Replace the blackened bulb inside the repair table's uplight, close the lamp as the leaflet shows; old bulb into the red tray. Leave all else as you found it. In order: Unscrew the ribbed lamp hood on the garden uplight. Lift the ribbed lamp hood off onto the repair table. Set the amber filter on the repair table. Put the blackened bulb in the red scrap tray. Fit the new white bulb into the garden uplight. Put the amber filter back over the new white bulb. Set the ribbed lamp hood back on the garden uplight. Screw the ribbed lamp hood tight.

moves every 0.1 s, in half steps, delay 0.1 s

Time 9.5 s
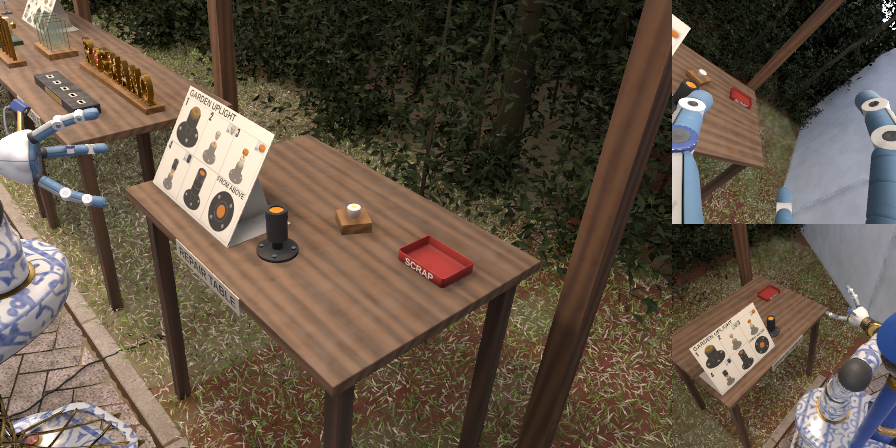C532 R405612477596506528529471409142t500418647i571541647m429541647e295582518

hold
R500498500t500506500i495497500m505497500
R500494500t500512500i490494500m510494500
Rt500511500i490494500m510494500
Rt500509499i491495499m509495499
Rt500506500i491495500m509495500
Rt500505500i490495500m510495500
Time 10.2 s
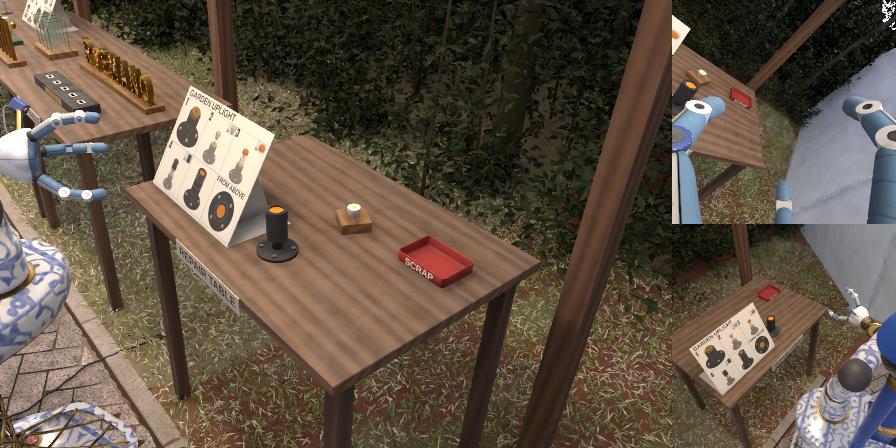C532 R405611477596506528529471409122t500431647i560534647m440534647e295582518

Rt500506500i490494500m510494500
Rt500507500i490494500m510494500
R500498500t500508500i490494500m510494500
R500488500t500508500i490494500m510494500e500488500
R500472500t500508500i490494500m510494500e500472500
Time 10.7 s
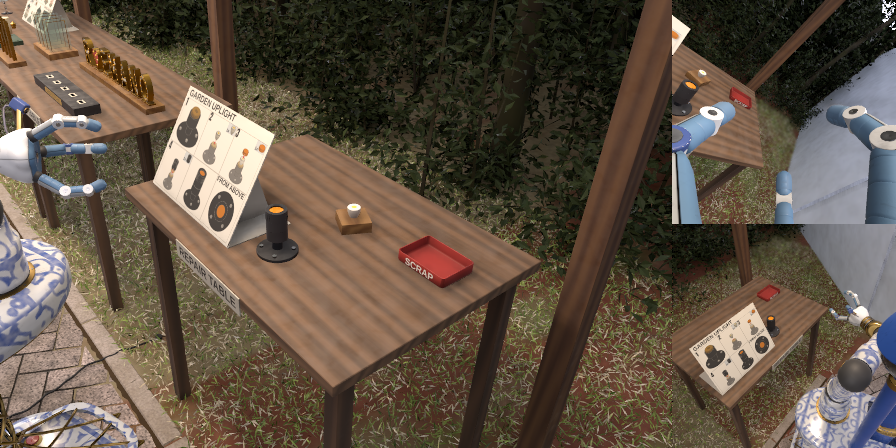C532 R405611477596506528529471409094t500441647i545526647m455526647e295582518

R500458500t500508500i495497500m505497500e500460500
R500448500t500509500i496497500m504497500e498458502
R500446500t500510500i496498500m504498500e497458503
R500454500t500501500i498499500m502499500e498458500
R500460500t500508499i487493497m513493497e500458498
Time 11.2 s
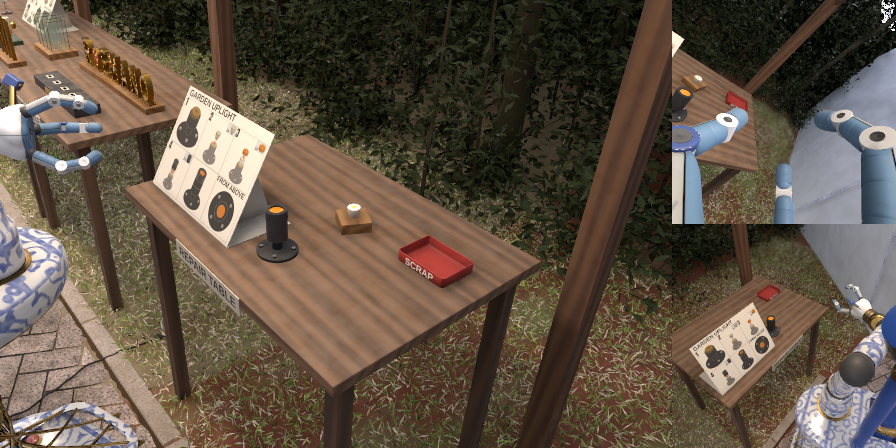C532 R405600477596506528529471409070t500454647i536521647m464521647e294573518

R502470502t500501500i499499500m501499500e503456497
R502486502t500505500e505468497
R500496500t500503500i505503501m495503501
Rt500503500
hold
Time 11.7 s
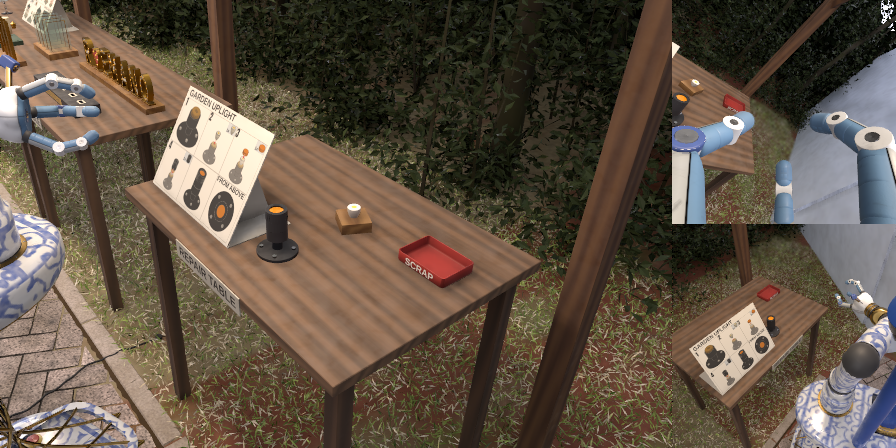C532 R405594477596506528529471409062t500459647i533519647m467519647e295564518

hold
hold
B502495497
B505487492
B509476487
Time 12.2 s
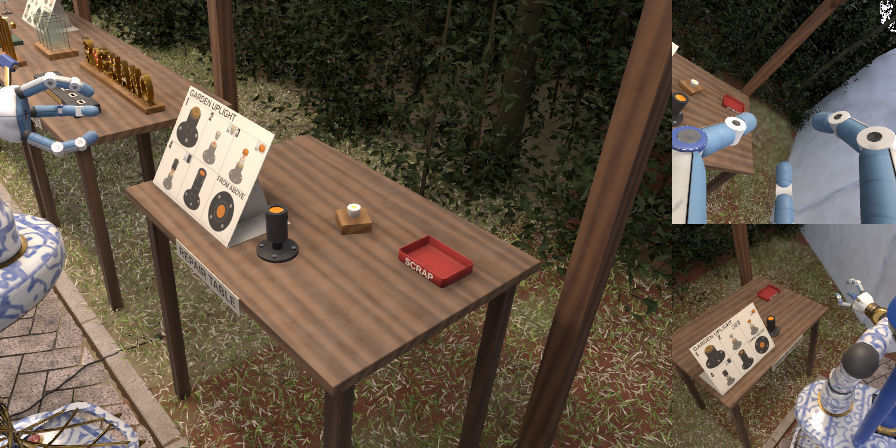C532 R405593476596506528528471408063t500461647i534520647m466520647e296564518

B512466481
B515457476
B517450471
B519444468
B520440465
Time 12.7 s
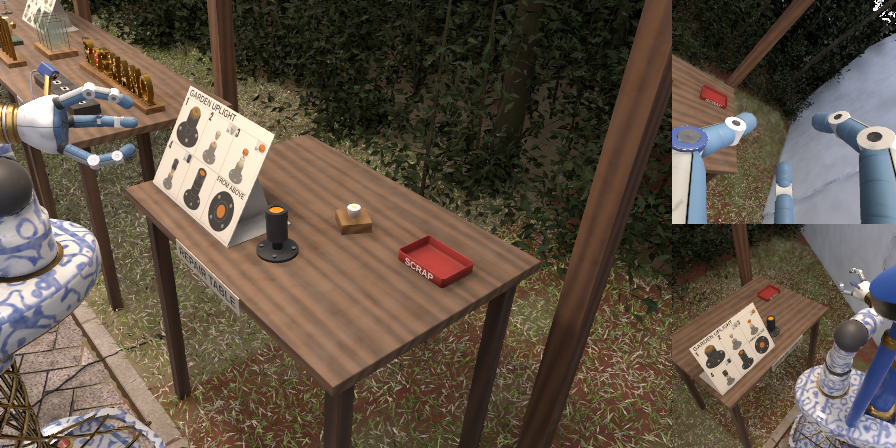C532 R429593462598506518519471406063t500461647i534520647m466520647e324564514

B521437464
B522435463
B522436464
B521439465
B519444468
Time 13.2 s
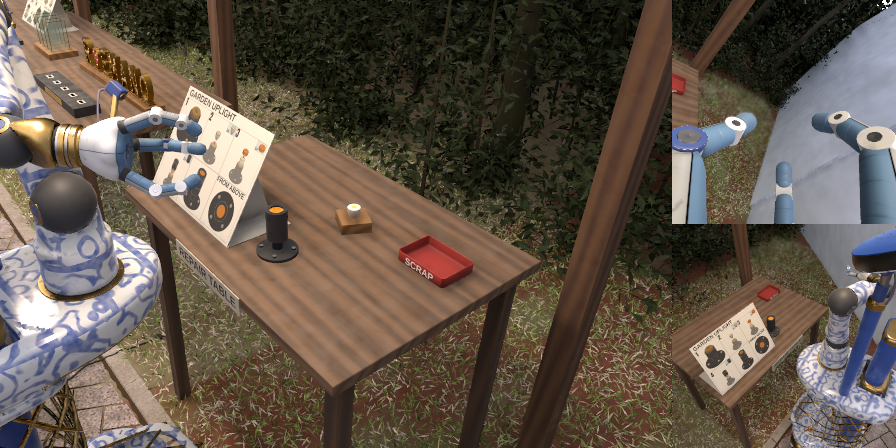C532 R460593439600506505506471404063t500461647i534520647m466520647e362564504

B517450471
B515457475
B512466480
B509476486
B505486492
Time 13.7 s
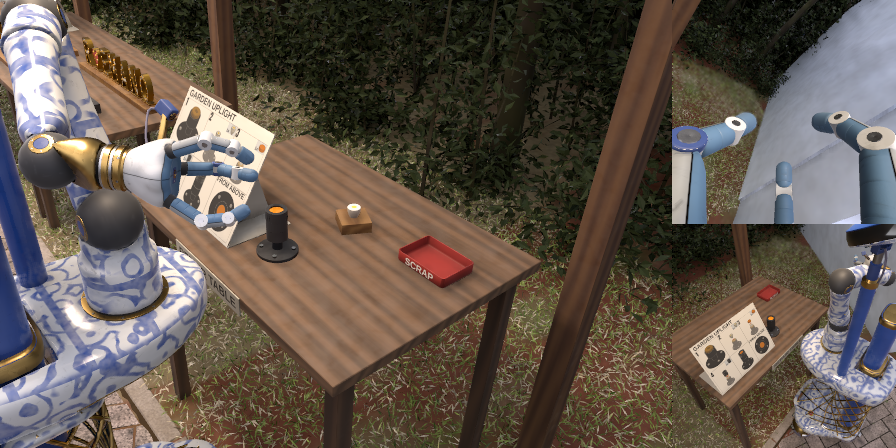C532 R476594422600507497499471404063t500461647i534520647m466520647e382564496

hold
hold
hold
hold
hold
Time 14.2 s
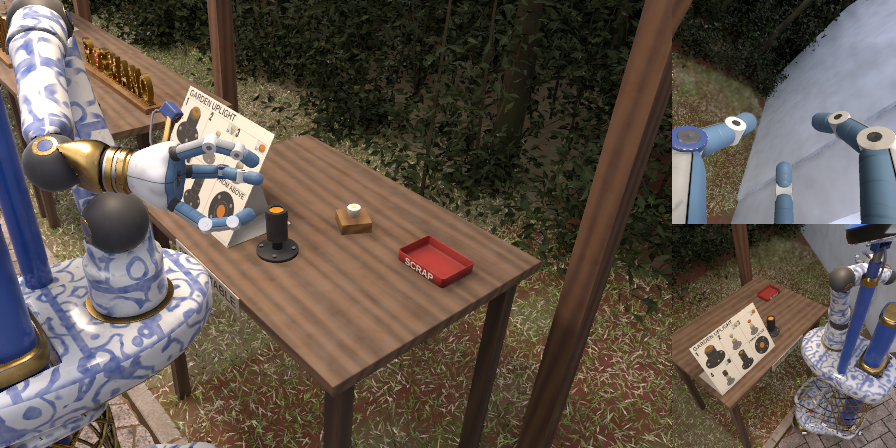C532 R477593421600506496498471404063t500461647i534520647m466520647e386564495

R500500500
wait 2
R502500502
R508506508501496504500
R523516522502488510500
R541530538504478518500e504492472
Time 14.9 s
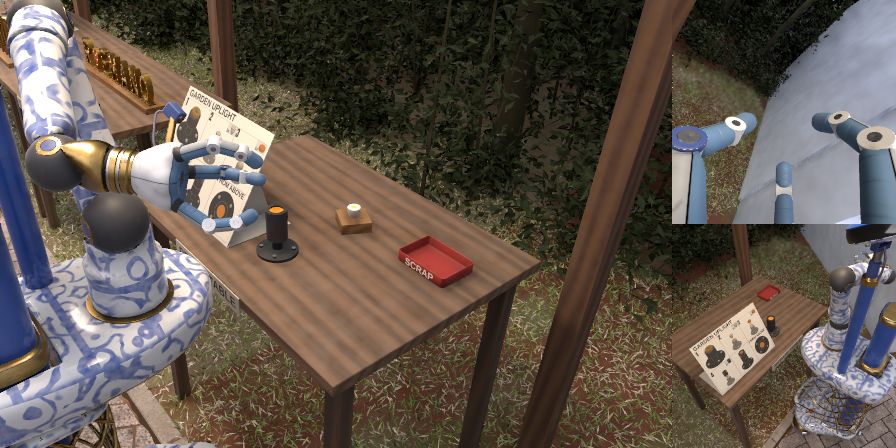C532 R479595423600510500502472404063t500461647i534520647m466520647e387564494

R554546558504468526500e506488460
R563560581503460534500e512486452
R567572600501454541500e523484446
R563584619498446546500e533484444
R551592638493440551500e545484443
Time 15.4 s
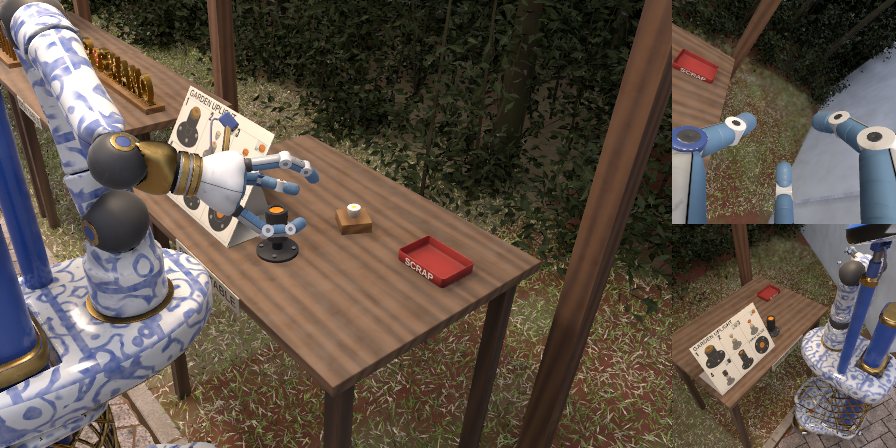C532 R495613447584540536546481413063t500461647i534520647m466520647e391560481

R537596650485438554500e556486447
R519598655477434554500e566488455
R503598657470432550500e577492467
R488594654462432543500e582494482
R475586651456432534500e584498500
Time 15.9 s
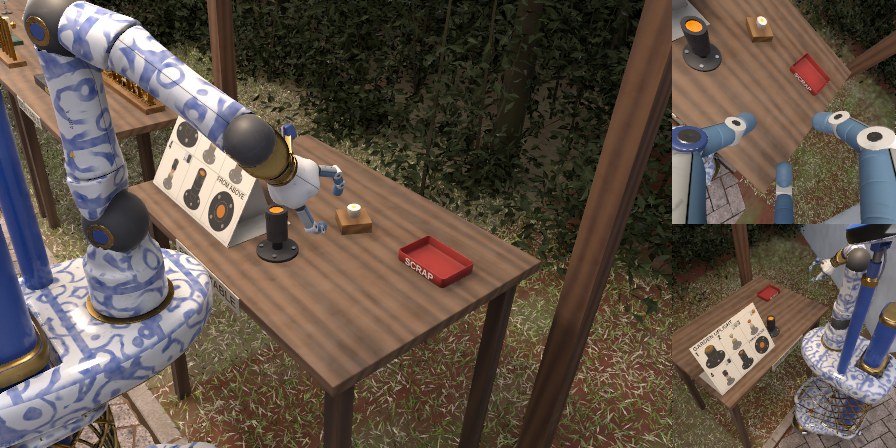C532 R498638484533576556588497452063t500461647i534520647m466520647e405558471

R468578644454432524500e580504518
R462570637454434516500e574508531
R459562632459438507500
R456554626463440498500
R452546619470444492500
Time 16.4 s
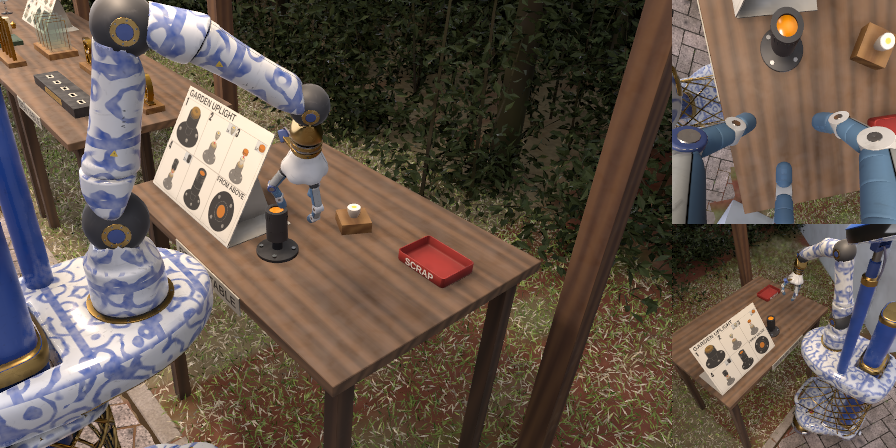C532 R488658521493597524599505510063t500461647i534520647m466520647e425559477

R452540609475450489500
R452534598481458488500
R455526585487464488500
R461520568492472490500
R469514546496480493500
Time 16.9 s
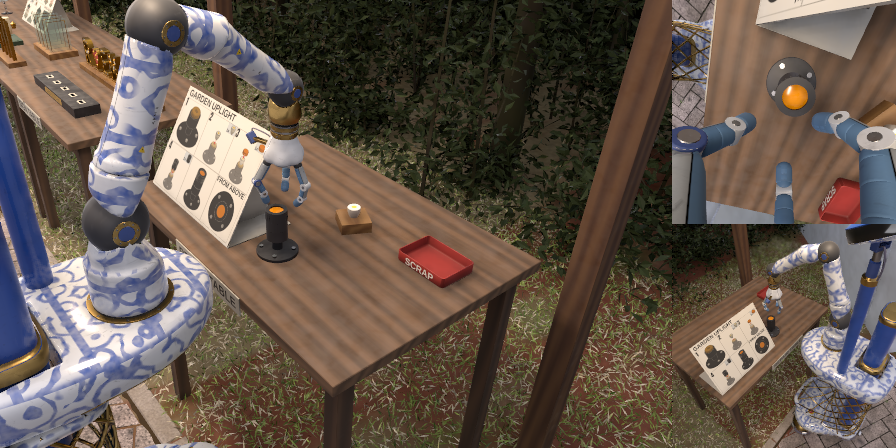C532 R476667547497600502588502548063t500461647i534520647m466520647e434563491

R481508527499488496500
R492502510
hold
R500498500500500500500
hold
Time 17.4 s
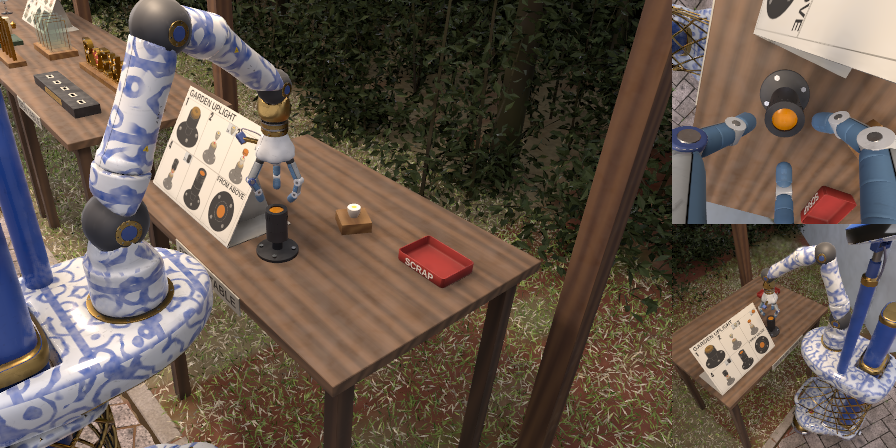C532 R473669552500600500584500554063t500461647i534520647m466520647e434564495

R502502498
R500518498500504500500
R498536500500510500500
R498546502500512500500
R500548500500512500500
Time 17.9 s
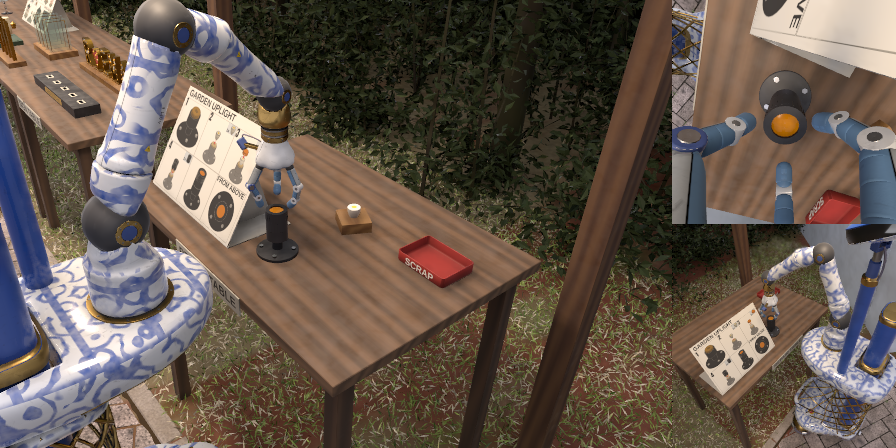C532 R473674552500600500586500551063t500461647i534520647m466520647e435565497

R500542498500512500500
R500534500500512500500t500502500i498499500m502499500
R500522500500508500500t500505500i496497500m504497500
R500512500
R500506498t500505500i496497500m504497500
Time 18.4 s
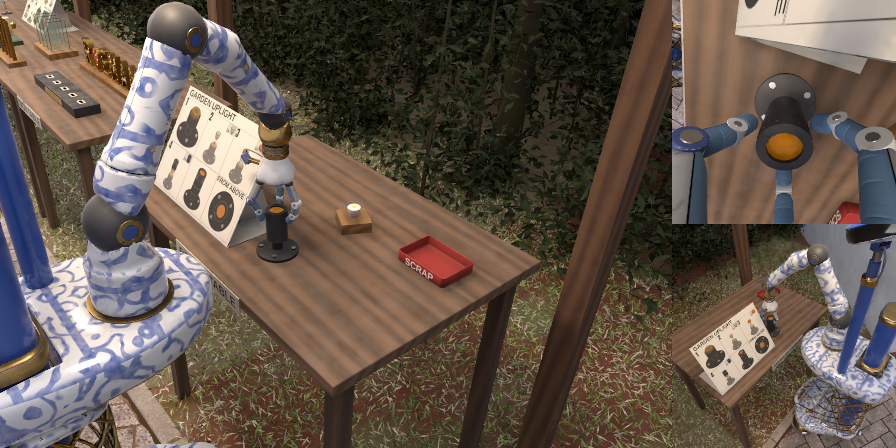C532 R473683552500600500590500543057t500464647i532518647m468518647e439568501

Rt500505500i495498500m505498500
R500500500t500505500i495498500m505498500
Rt500505500i500501500m505498500
Rt500505499i493496498m506496498
Rt500519492i475486488m524486488
Rt500531484i460477475m538478475
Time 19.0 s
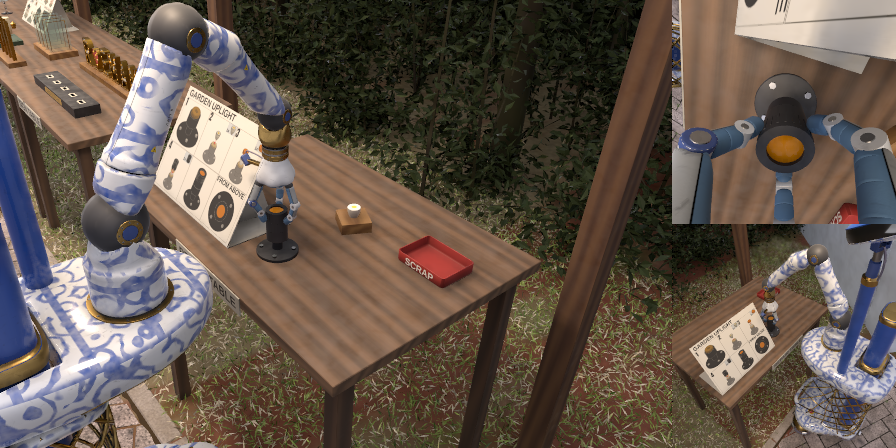C532 R473684552500600500590500543048t500469647i529517647m473516647e439568501

Rt500536479i457475468m542476468
R500498500t500535480i457476469
R500498500502480500500
R500498500502456500500t500534481m541476469
R502496500500426500500m543478469
R502496500500402500500i460473469
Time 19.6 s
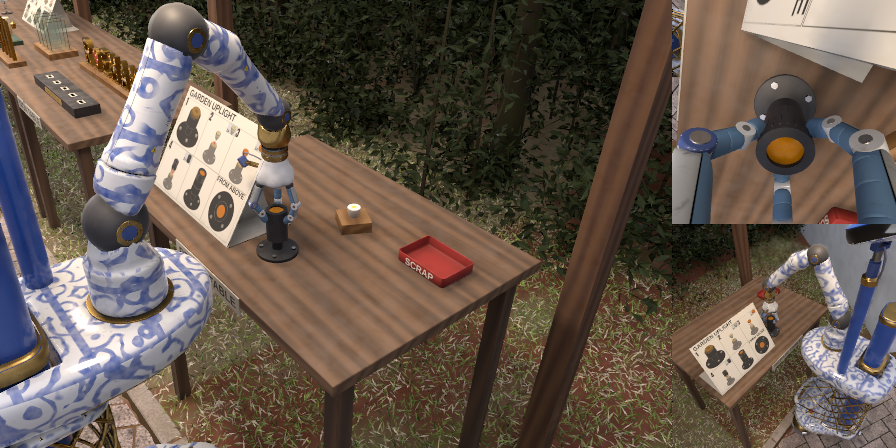C532 R472684552500600500583500556044t500472646i525517646m472513646e439568501

R502496498500390502500
R502496500500390502500
R502496500502390502500
R502496500502388500500
R502496500500388500500
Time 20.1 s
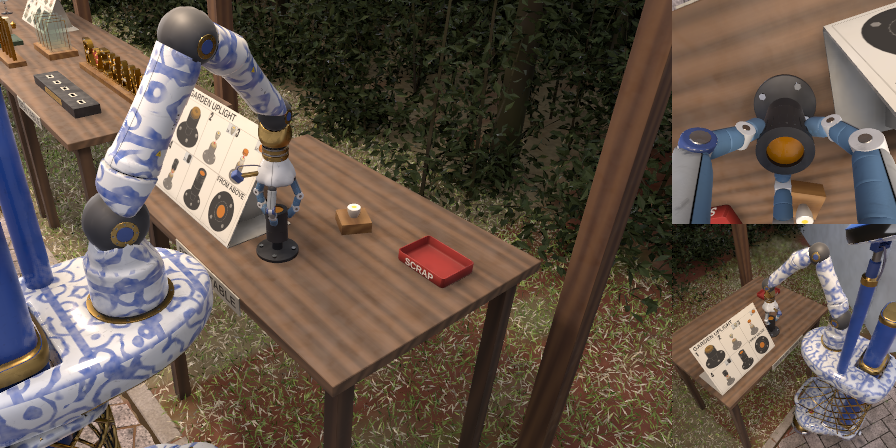C532 R473684552500600500502500600044t500471646i527516646m473514646e444569497

R502496500500390502500
R502496500502390502500m544479468
R500496502502390502500
R500496502500390500500
R500496502500390500500
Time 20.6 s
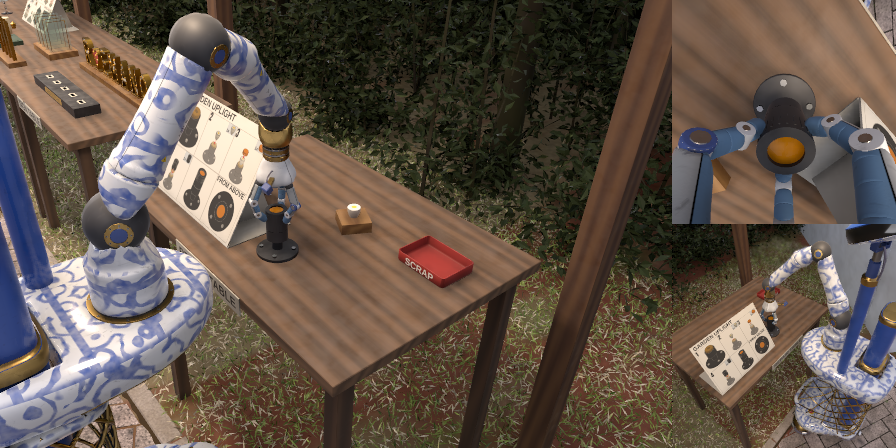C532 R473684552500600500415500553044t500472646i527516646m474515646e450570493

R500496500502390502500
R500496500502390502500
R500496500502390500500
R500496500502390500500t500527486i465478477m537481477
R500496500500390500500t500511496i485491494m516492494
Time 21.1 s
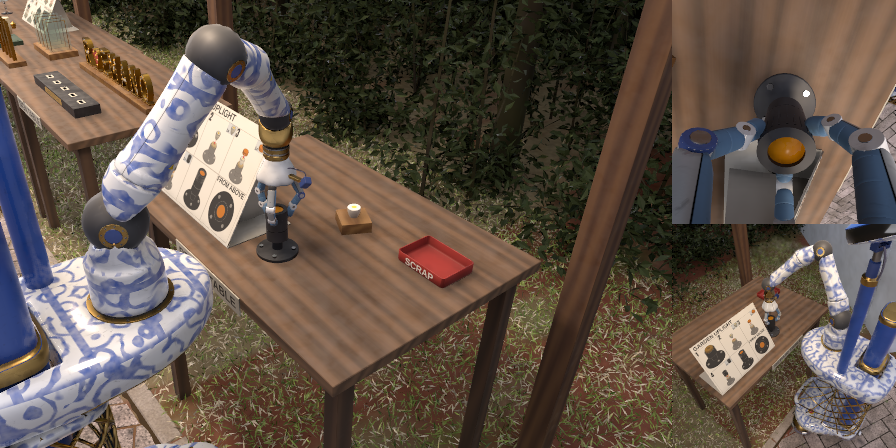C532 R473684552500600500410500456044t500472645i527516646m474515646e457573489

R500494500500394500500t500499500i500500501m500500501
R500496500502430502500t500499500i501500500m499500500
R500496500502474502500t500498500i501500500m499501500
R500498500500496500500t500498500i502500499m500501499
Rt500495500i504502500m498502499
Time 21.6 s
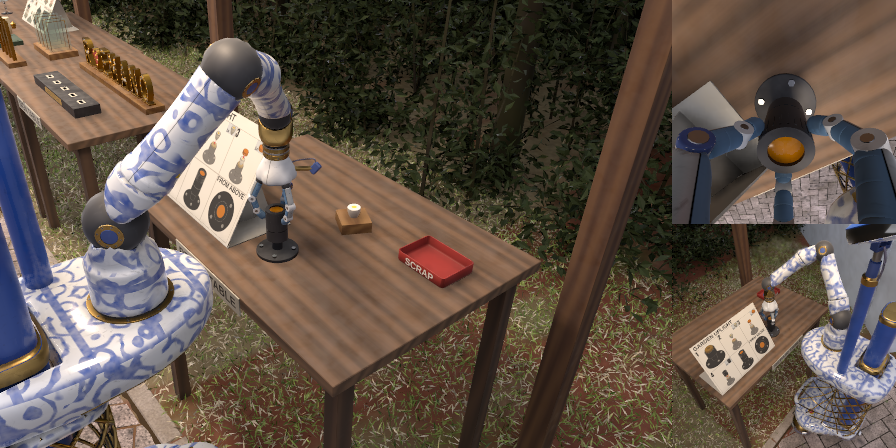C532 R473683552500600500462500407050t500470646i529517647m471516647e463577485

Rt500493500i505503499m495503499
Ri504502500
Rt500496501i502501500m497502500
R500500498500528500500
R499500496500568500500
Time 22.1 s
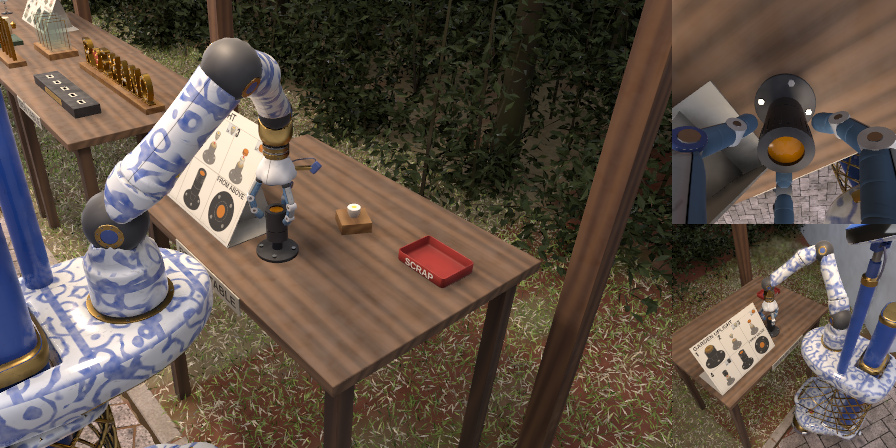C532 R473683552500600500462500407062t500462646i534520646m466520646e463577485

R500500498498596500500
R500500498498604500500
R500500500498604500500
R500500498500604500500
R500500498498604500500
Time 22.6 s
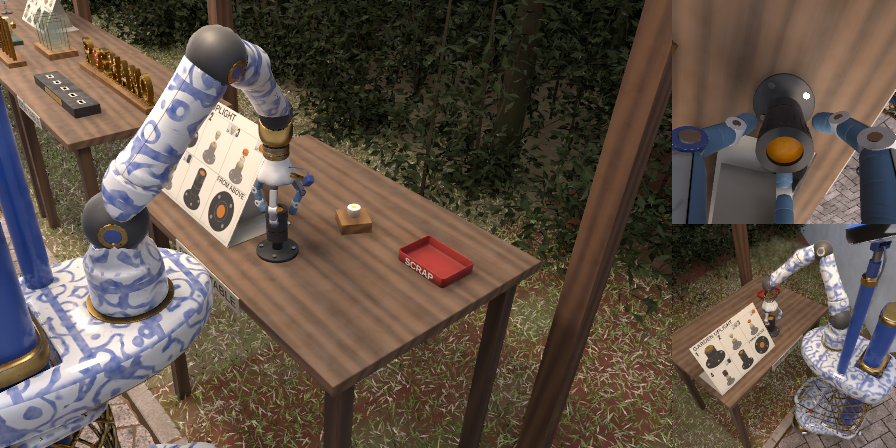C532 R473683552500600500404500473063t500461647i534520647m466520646e455572490

R500500498498604500500
R500498500498604498500
R500498498498604498500
R500500498498604500500
R500500498500606500500
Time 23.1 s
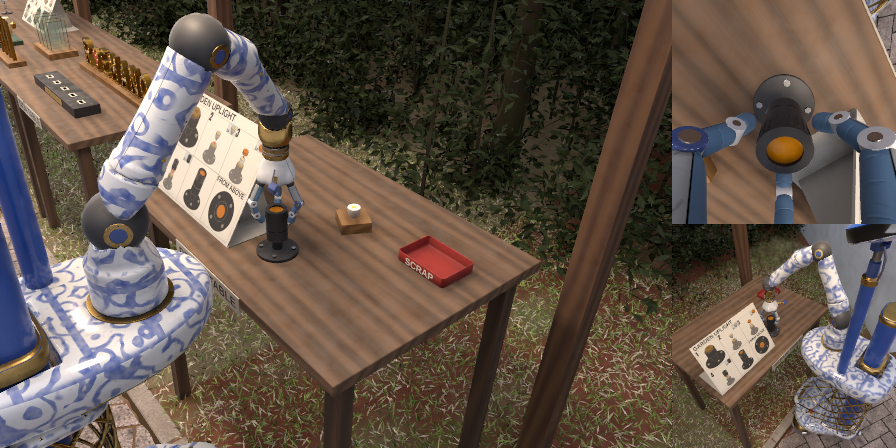C532 R473683552500600500423500564063t500461647i534520647m466520646e448569494

R500500500500606498500
R498500500498604498500
R498500500498604500500
R500500500498604500500t500501500
R498500500500604500500t500505500i496498500m504498500
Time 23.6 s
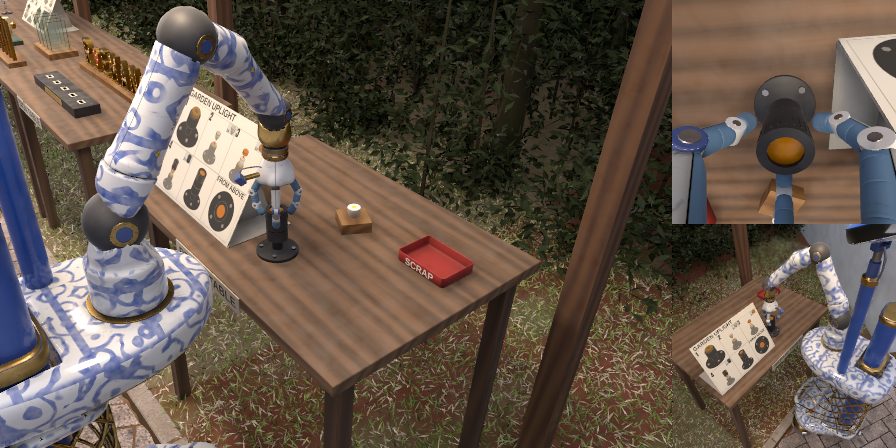C532 R473683552500600500501500600063t500461647i534520647m466520646e443568498

R498500500500604498500
R500498500498604498500t500505500i496498500m504498500
R500498500498604500500t500505500i496497500m504498500
R500500500500578500500t500505500i496497500m504498500
R498500500500536500500t500505500i496497500m503498500
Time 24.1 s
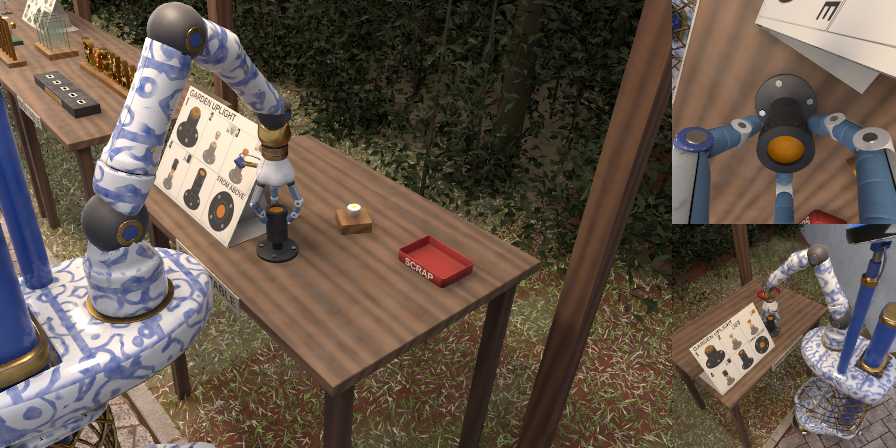C532 R472683552500600500587500550051t500468647i530517647m471517646e438568502

Rt500502500i498500500m500499500
Rt500509496i487494495m511493496
Rt500517493i477488490m521487491
R502500500500486500500t500522490i472485485m527484486
R502500500500464500500i473485486
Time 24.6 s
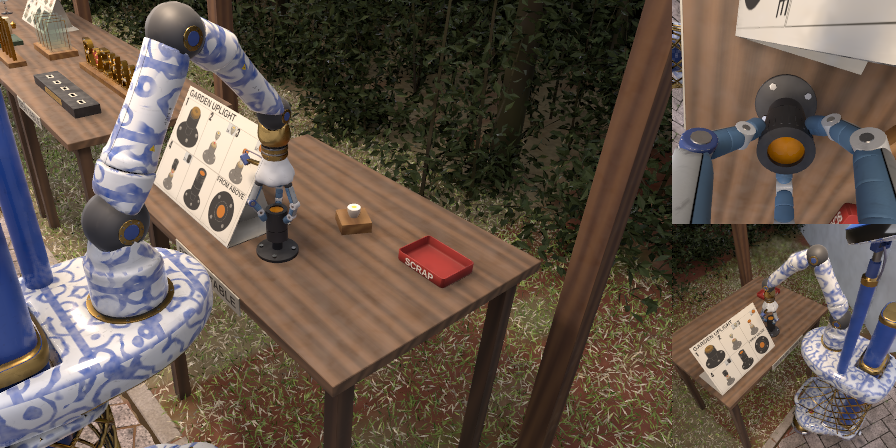C532 R472683552500600500589500546046t500471646i527515646m472516646e438568502

R502498500502434500500i473486487m526486487
R502498500502408500500
R502498500502394500500
R502498500500392502500
R502498502500390502500
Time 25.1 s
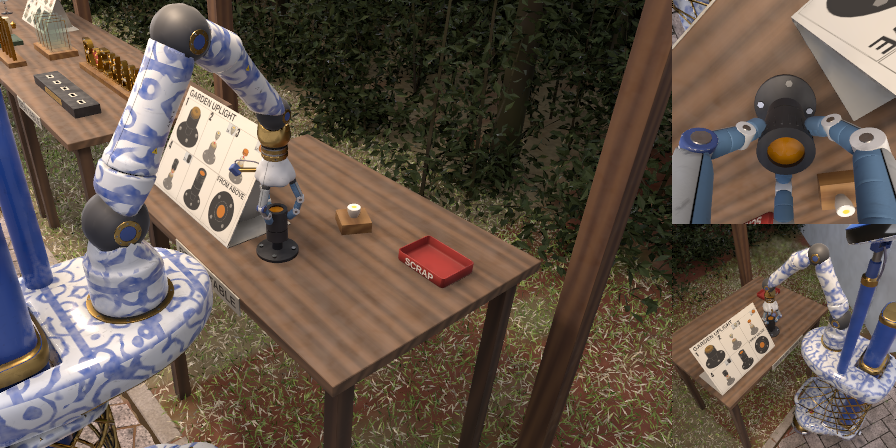C532 R473683552500600500528500596045t500472646i527516646m472516646e442568499

R502498502502390502500
R502498502502390500500
R502498502502390500500
R500498502502390502500e528508480
R500498502500388502500
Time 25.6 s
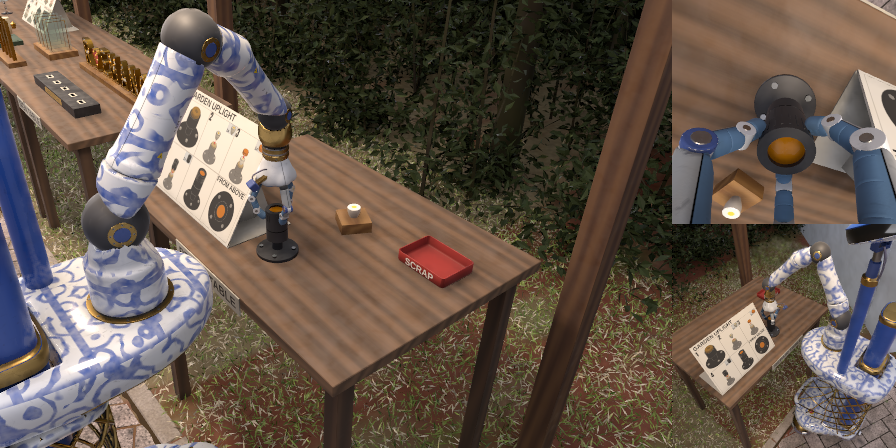C532 R473683552500600500440500580045t500472646i527516646m473516646e446569496

R500498502500388500500t500520492m527487487
R500498502502390500500
R500496502502390502500
R498496500500390502500
R498496500500390502500
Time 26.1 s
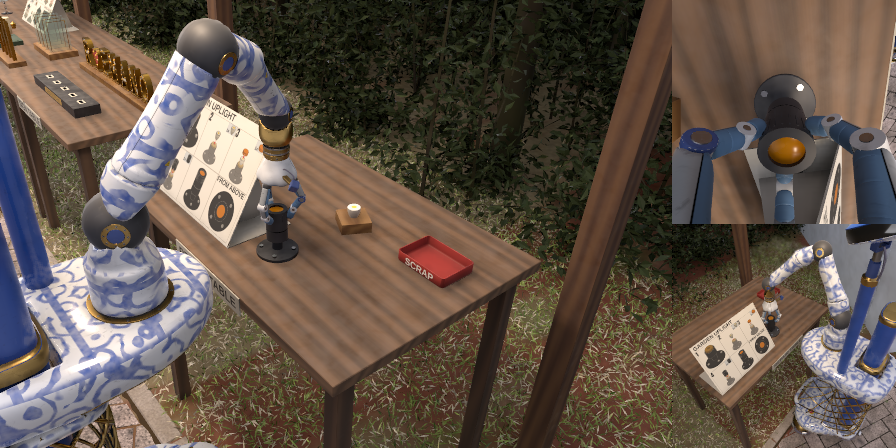C532 R473683552500600500400500490045t500472646i528516646m473516646e453571491

R498496500502390502500t500518492i474486487m526487488
R498496500502390500500t500509497i487493496m513493496
R498496500502390500500t500499500i500500501m501500500
R498496498500418500500i501500500m499500500
R500498498500462502500t500499500i501501500m499501500
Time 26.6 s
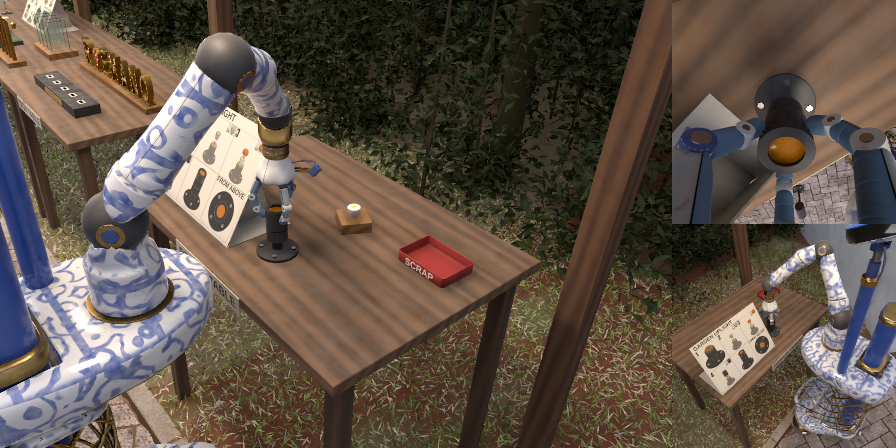C532 R473683552500600500454500411048t500470646i529516647m472517647e461575486

Rt500499499i501501499m499501499
R500498500500500500500t500498499i503502499m498502499
Rt500492500i505503500m495504500
R500500500i504502500m495503500
Rm497501501
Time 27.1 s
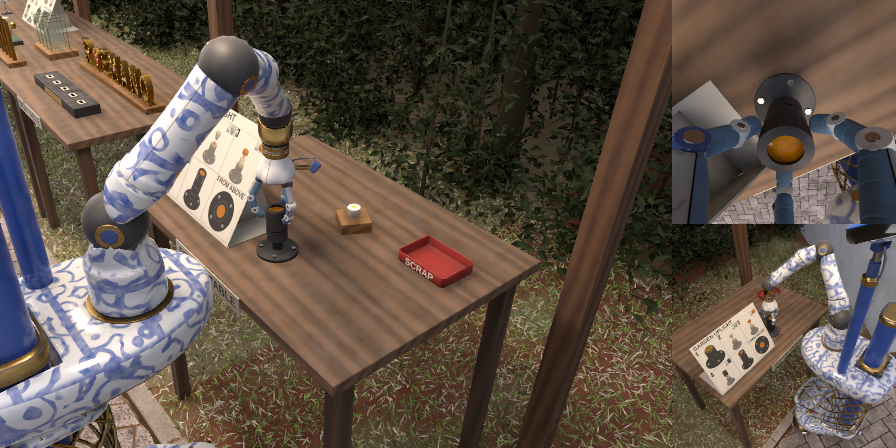C532 R473683552500600500462500407058t500465646i532519646m468519646e462576485

R500500500500516500500
R500500498500556500500
R498500498500590500500m501500500
R500500498498604500500
R500500498498604500500
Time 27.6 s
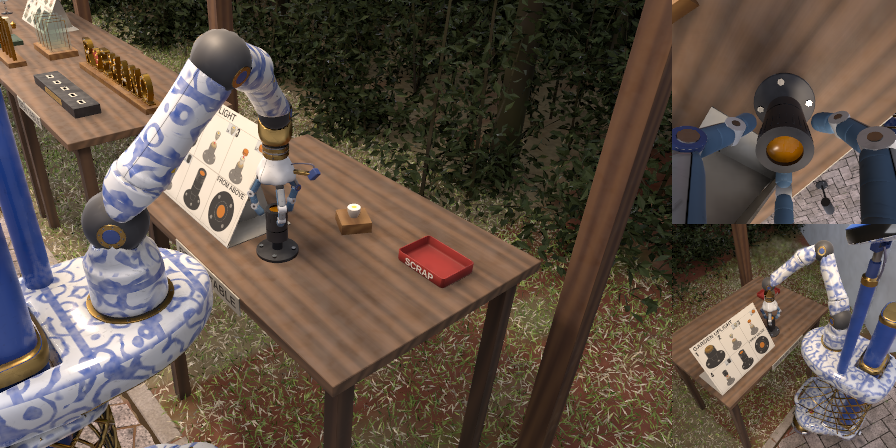C532 R473683552500600500425500434062t500461646i534519646m466520647e459574487

R502500500498604500500
R500498498498606500500
R500500498500604498500
R500500498500604498500
R500500498498604500500
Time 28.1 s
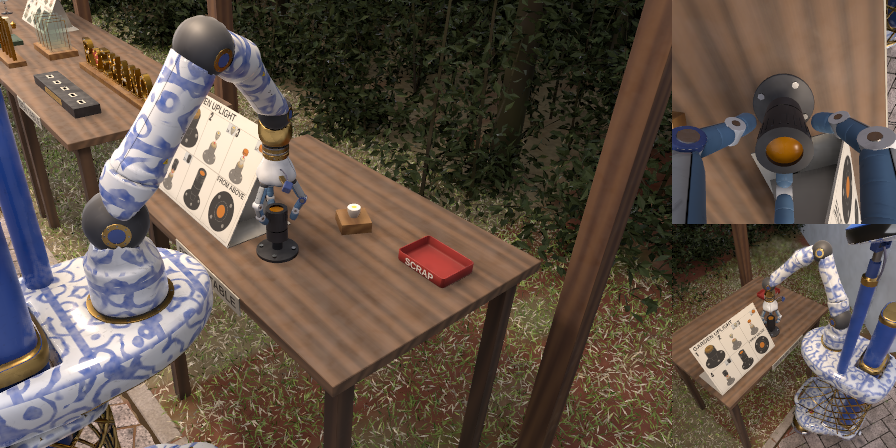C532 R473683552500600500403500525062t500461646i534519646m466520647e451571492

R500498500498604500500
R500500500498604500500
R498500498498604500500
R500500498498604498500
R500500500498604498500
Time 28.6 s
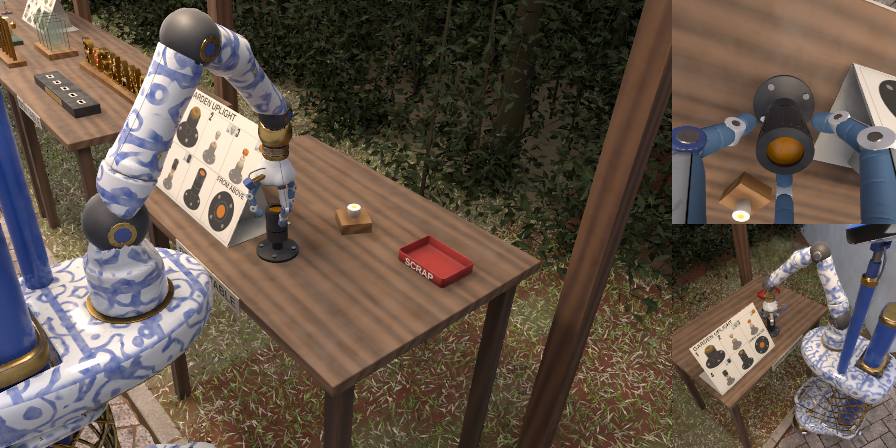C532 R473683551500600500466500594062t500461646i534519646m466520647e445569496

R498500500500606500500
R498500500500606500500t500504500i496498500m504497500
R498498500500604498500
R500500500498604498500t500504500m504497500
R500500500498604500500t500504500i496498500m504497500
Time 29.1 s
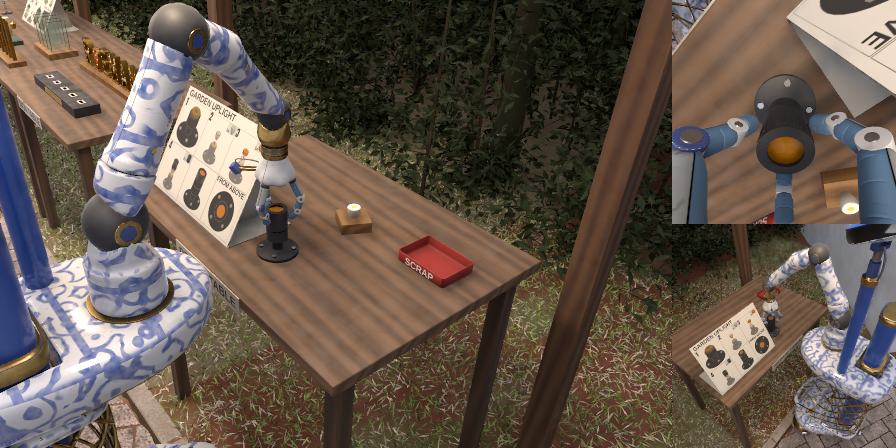C532 R472683552500600500566500575055t500465646i530517646m470517647e439568500

R500500500500588500500t500504500i496498500m504498500
R498500500500548500500t500504500i500501500m504498500
Rt500504500i501501500m500501500
R500500500500502500500t500504501m500499500
Rt500501499i496498499m504496498
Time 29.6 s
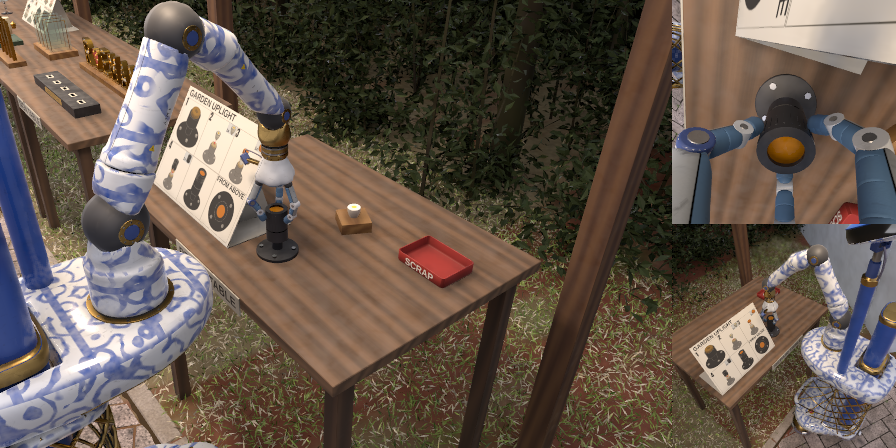C532 R472683552500600500591500542050t500469646i530517647m471518647e437568502

Rt500509496i485491495m516490494
R502500500500490500500t500517493i476486490m525485489
R500498500500470500500t500521491i473485487m528483485
R500498500500444500500i474486488m527484486
R502498500500416500500i475486488e519502486
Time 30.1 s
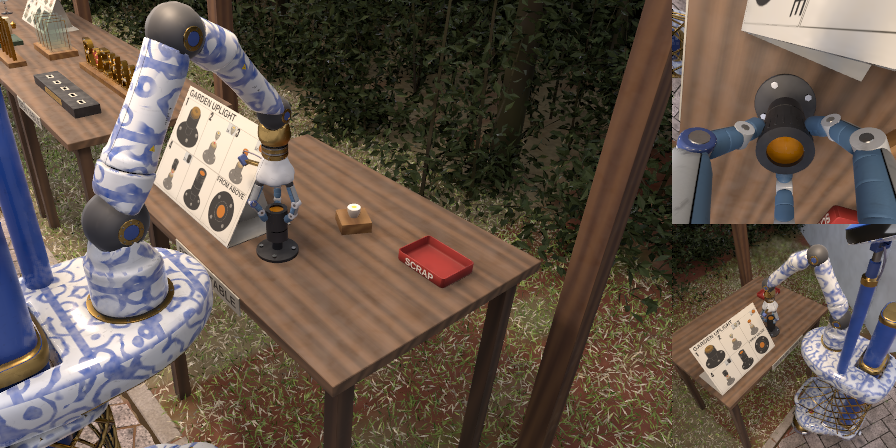C532 R472683552500600500583500555046t500471646i527515646m473516646e438568502

R502498498502398500500
R502498498502390502500
R502498500500390502500
R502498500500390500500
R502498500502390500500
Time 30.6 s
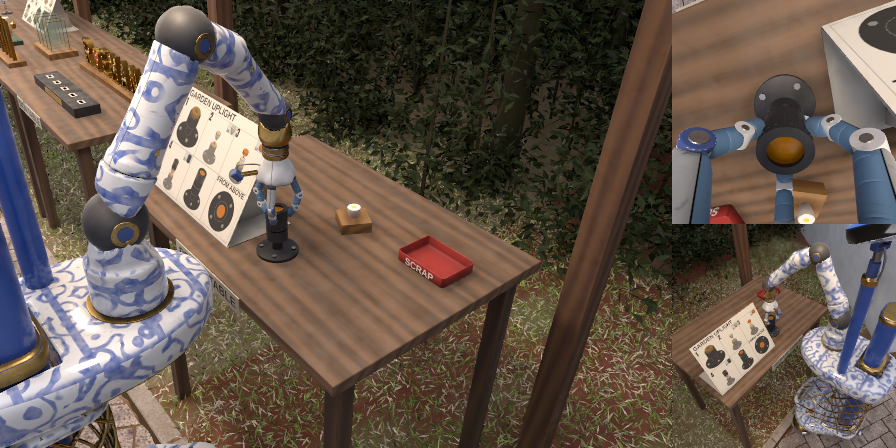C532 R473683552500600500504500600046t500471646i527515646m473516646e443568498

R502498500502388502500
R502496500500390502500
R500496502500390500500
R500498502502390500500
R500496500502390502500
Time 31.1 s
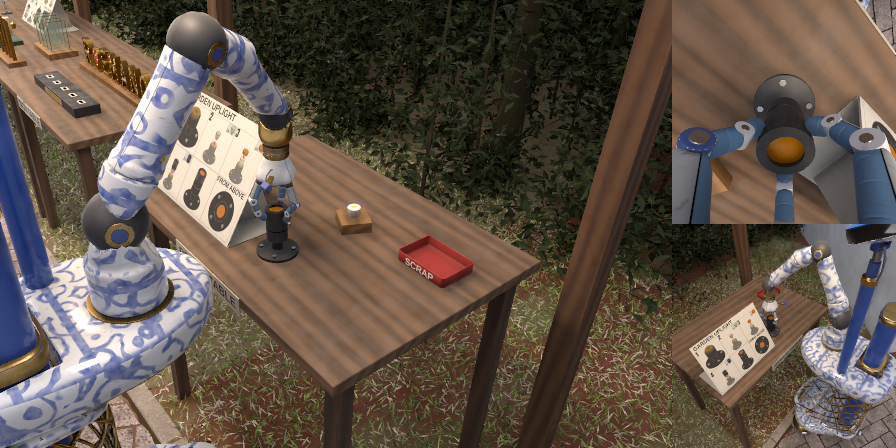C532 R473683552500600500416500555046t500471645i527515646m473516646e448570494

R500496500500390502500
R500496502500390500500
R500496500502390500500
R500496500502390502500
R498496500502390502500t500512496i484491494m517489493
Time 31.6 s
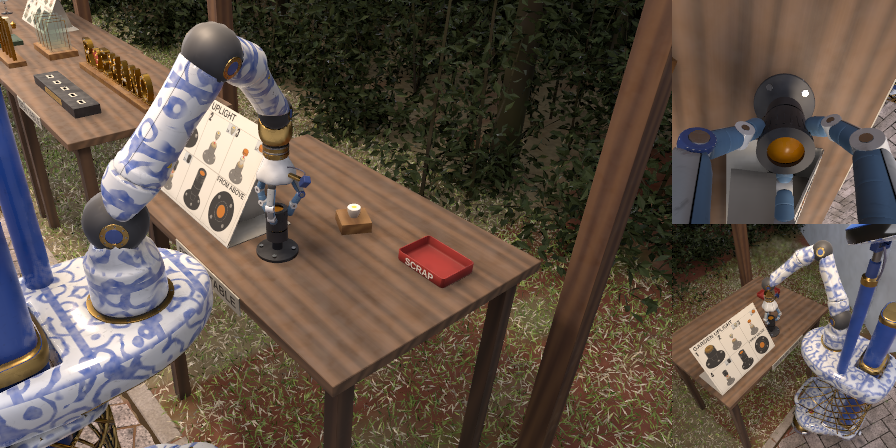C532 R473683552500600500410500457046t500471645i527516646m473516646e455572490

R498496500502388500500t500502499i497498499m503498499
R498496500502406500500t500499500i501500500m500501500
R500496500500448500500t500499500i501501500m499501500
R500498500t500499500i502501500m499501500
Rt500498500i502501500m499501500
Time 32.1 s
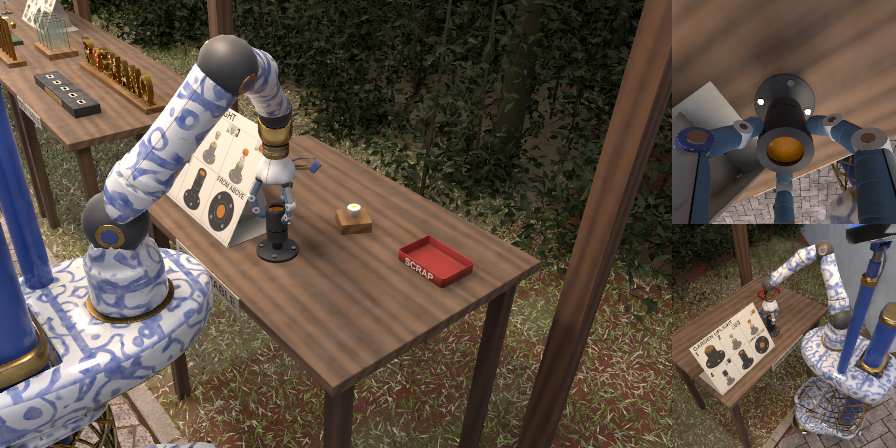C532 R473683552501600500462500407050t500469646i529517646m471517647e462576485

Rt500494500i505502500m496502500
Rt500493500i504502500
hold
R500500500500508500500t500498501
R500500500500544500500
